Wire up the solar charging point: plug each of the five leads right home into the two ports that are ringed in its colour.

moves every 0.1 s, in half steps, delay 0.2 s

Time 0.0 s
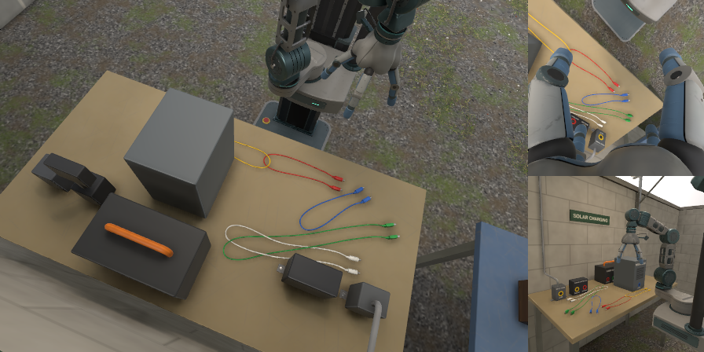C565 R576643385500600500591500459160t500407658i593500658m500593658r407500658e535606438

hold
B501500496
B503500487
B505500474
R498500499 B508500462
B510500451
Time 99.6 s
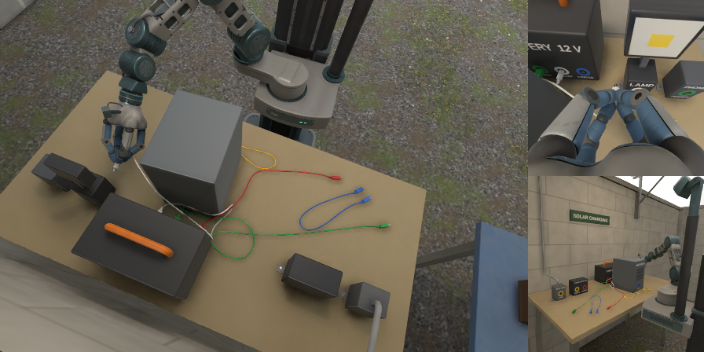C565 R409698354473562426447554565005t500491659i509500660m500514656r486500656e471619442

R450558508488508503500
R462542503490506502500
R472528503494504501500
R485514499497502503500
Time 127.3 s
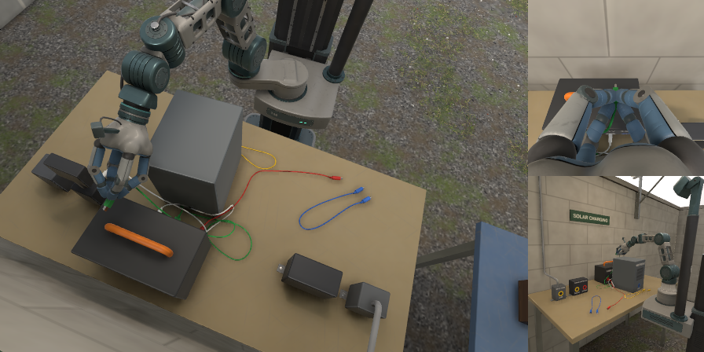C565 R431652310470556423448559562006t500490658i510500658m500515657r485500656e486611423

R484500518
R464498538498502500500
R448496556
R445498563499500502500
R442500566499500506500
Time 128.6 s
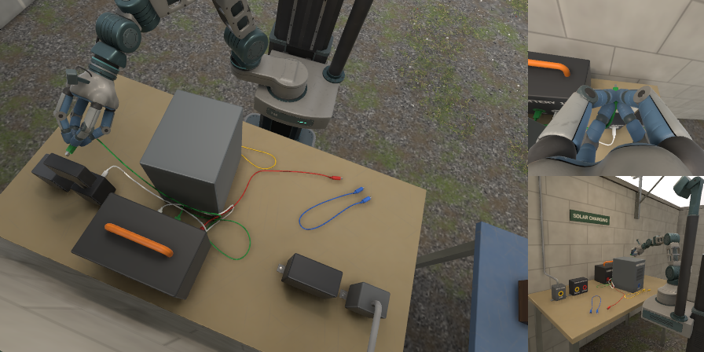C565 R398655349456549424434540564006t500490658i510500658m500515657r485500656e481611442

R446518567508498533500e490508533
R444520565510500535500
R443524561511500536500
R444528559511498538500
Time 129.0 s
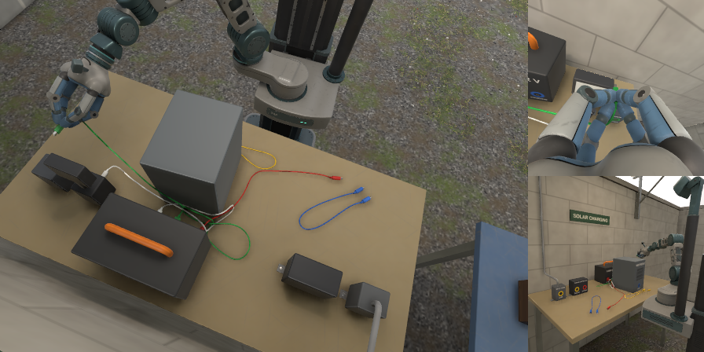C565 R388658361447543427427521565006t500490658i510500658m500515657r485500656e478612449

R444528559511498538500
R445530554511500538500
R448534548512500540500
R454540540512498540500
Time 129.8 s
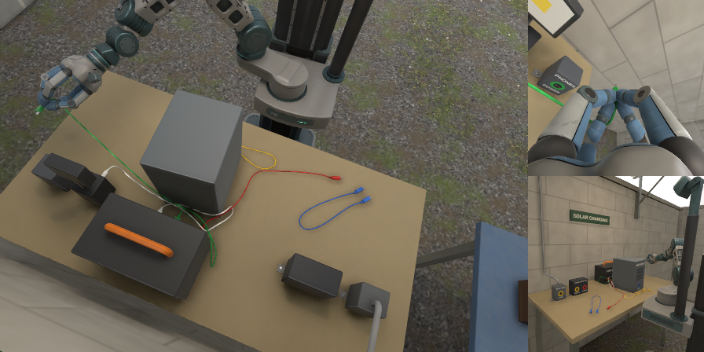C565 R366676381429518432431462561006t500490658i510500658m500515657r485500656e464622453

R511580477515498529500
R520580471514500525500
R520582464513500521500
R516582463510500516500
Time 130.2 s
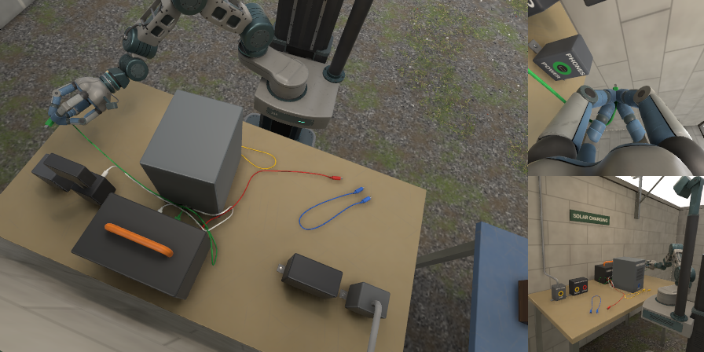C565 R368691377427511432440443556006t500490658i510500658m500515657r485500656e457633448

R512580466507500513500
R507574471504500507500
R505566476501500504500
R500548484
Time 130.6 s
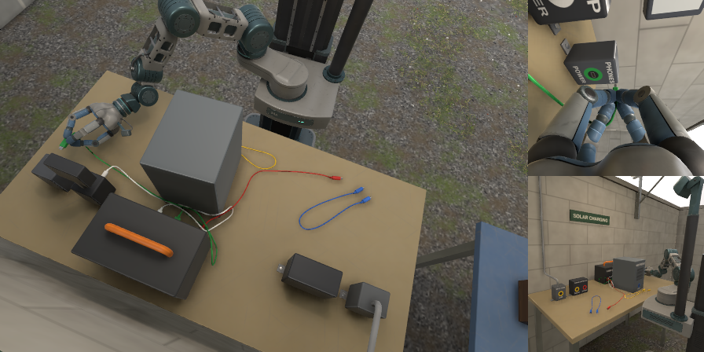C565 R370709369426507433446434552006t500490658i510500658m500515657r485500656e451646440

R500530490
R501514496
hold
R500500500
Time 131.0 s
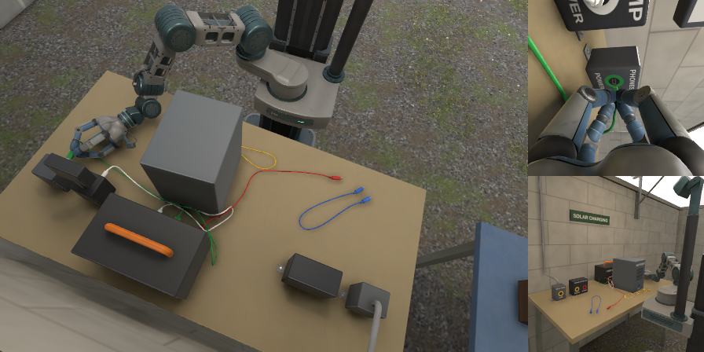C565 R370715367426507433446434552006t500490658i510500658m500515657r485500656e449652437

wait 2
R499500496
R497500495502502500500
R496500493
R498498492
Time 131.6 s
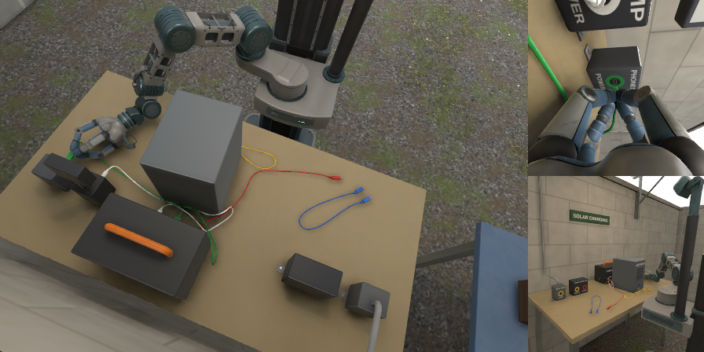C565 R370716367426508433446434552006t500490658i510500658m500515657r485500656e449652436

R499498494500502500500
R498498492
R498500492500502500500
R497500495
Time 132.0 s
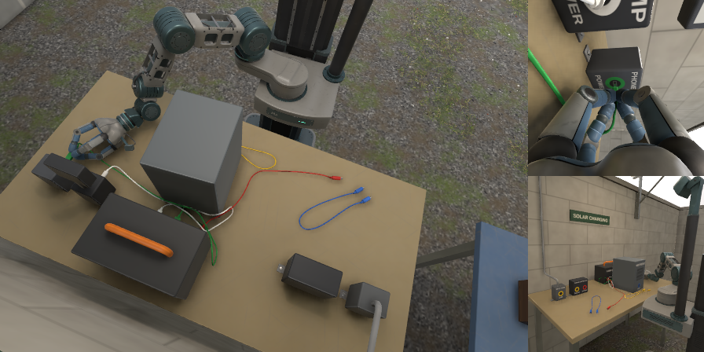C565 R370715365425508434447434552006t500490658i510500658m500515657r485500656e449651434

R497502495
R499502494
hold
Ri489500494
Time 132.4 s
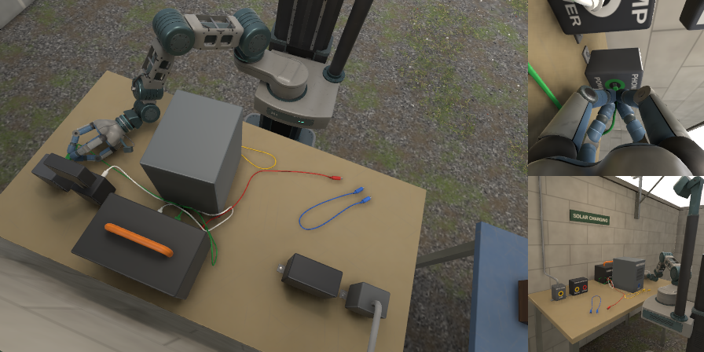C565 R369716364425508435447434553006t500490658i510500658m500515657r485500656e449651432

Rt500507496i488500493m500492496r508500496
Rt500508496i487500493m500491496r509500496
R499502494t500509495i485500492m500490495r511500495
R500506490t500511494i482500490m500486493r514500493
R498508484500500498500i481500489m500486492
R496506483t500511494
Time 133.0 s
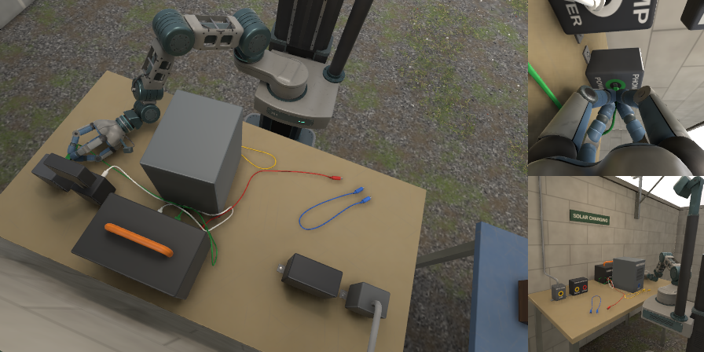C565 R369716364425508435447434553005t500491657i509500658m500514656r486500656e448652432

R495502481t500510495i484500491m500489494r511500494
R494500477t500506497i490500495m500495498r505500498
R495500472t500505497
R497500470m500495498
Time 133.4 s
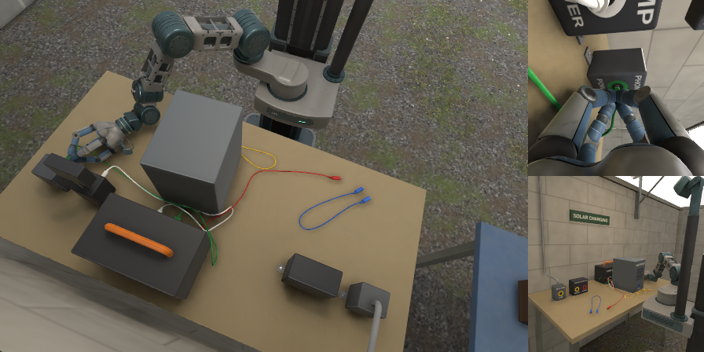C565 R368717363424508436447434554005t500490657i509500658m500514656r485500656e448652430

R496500468500496500500t500506497i490500495
R497498470
hold
hold
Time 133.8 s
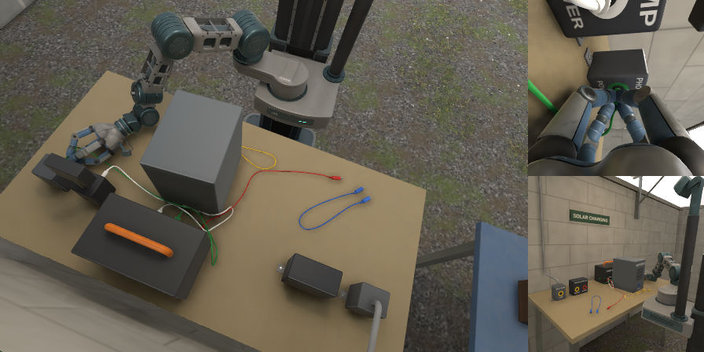C565 R368717362424509436447434554006t500490657i510500658m500515656r484500656e448652428

hold
Rt500507497i489500494m500493497r508500497
R500502498500500500500t500508496i487500493m500491496r510500496
Ri486500493m500490496r511500495
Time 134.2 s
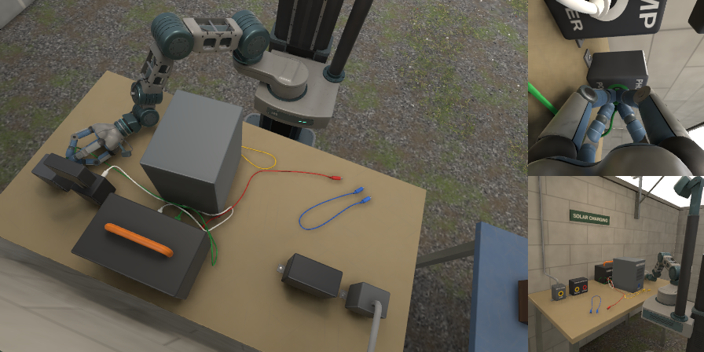C565 R368717362424509436447434554006t500490658i510500658m500515656r483500657e448652428

Rt500509495i486500492m500489495
R499502494t500506497i490500495m500493497r507500497
R499502494m500494497
hold
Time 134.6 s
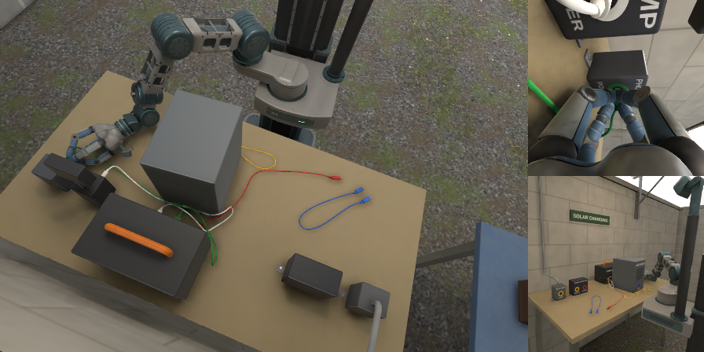C565 R368717362424508436448434554006t500490657i510500658m500515656r484500657e448651428

R496502493
R496502491
R495502489
R494502485i489500494m500493497r508500496
R494502483t500507496i488500493m500492496r509500495
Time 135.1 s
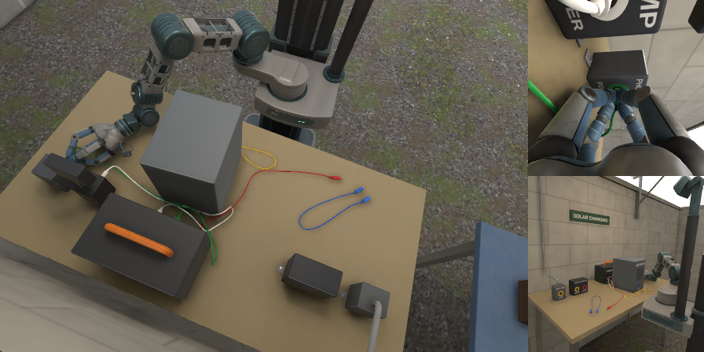C565 R368717362424508436448434554006t500490658i510500658m500515656r484500657e448652428

R493502481t500508496i486500493m500491496r510500495
R493502479t500509495i485500492m500489495r511500495
Ri484500491m500488495r513500494
Rt500510494i483500490m500487494
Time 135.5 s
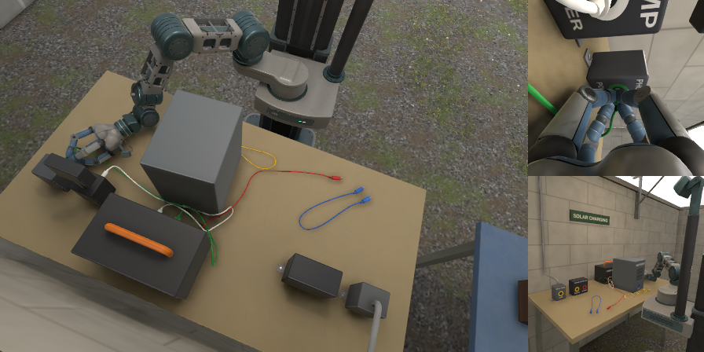C565 R368717362423509436448434554006t500490657i509500658m500515656r484500656e448652427

R493502481t500511494i482500489m500486493r515500493
Ri481500489m500485493r516500492
R494500483
R495500487
R497498486
R497496486
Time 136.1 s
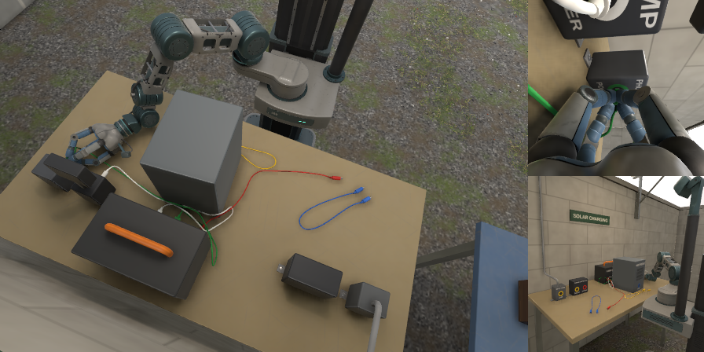C565 R368717362423509436448434554005t500491657i509500658m500515656r484500656e448651427

R496496483
R495496479
R492496477
R492496475
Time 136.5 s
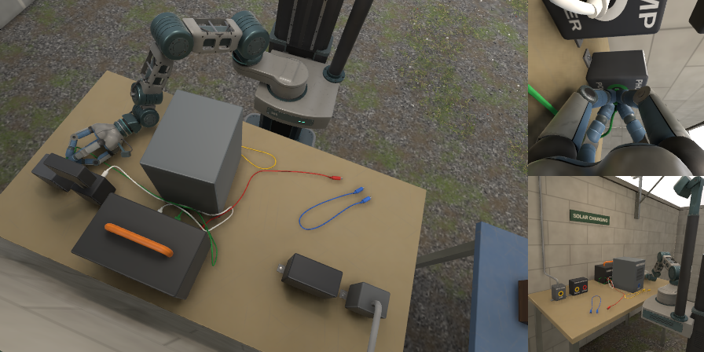C565 R368717362423509437448434554005t500491657i509500658m500515656r484500656e448651427

R492496475
hold
hold
R494498475
R496498476
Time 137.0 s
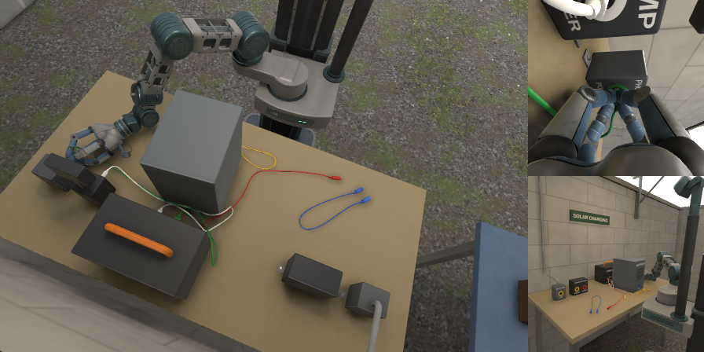C565 R368717362423509437448434554005t500491657i509500658m500515656r484500656e448651427

hold
R498496476
R498496474
R495498472
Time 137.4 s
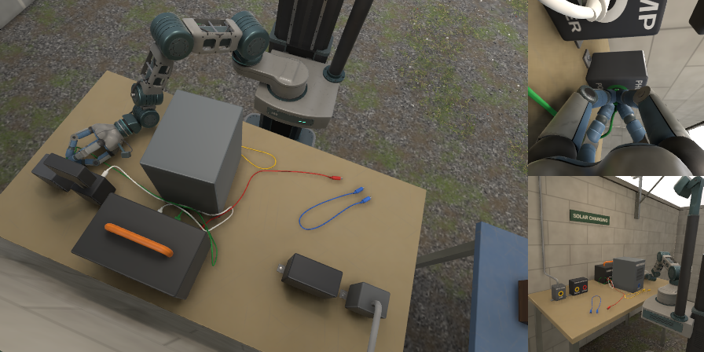C565 R368717361423509437448434554005t500491657i509500658m500515656r484500656e448650426

R493498473
hold
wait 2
R490496476
hold
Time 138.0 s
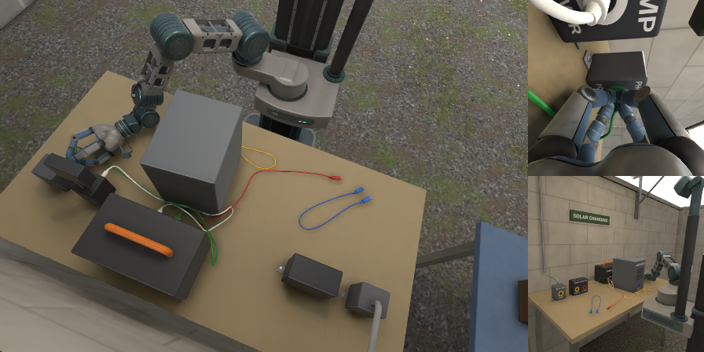C565 R368717361423509437448434554005t500491657i509500658m500515656r484500656e448650426

Ri482500489m500486493r515500493
R494500483t500506496i489500492m500491495r511500495
R496502491t500496499i501500497m500499499r502500499
R496502493t500490500i510500499m500505501r496500501
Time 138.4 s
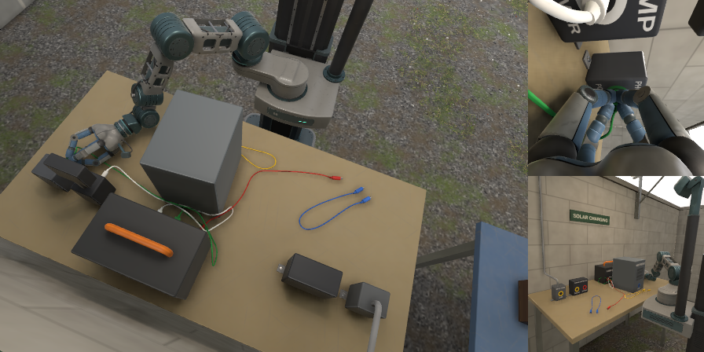C565 R368716361423509437448434554006t500490657i510500658m500515656r484500656e448650426

R495502495t500490501i510500501m500505502r496500502
R495502497i508500501m500505502r496500501
R500502502m500504502r498500501
R509500504
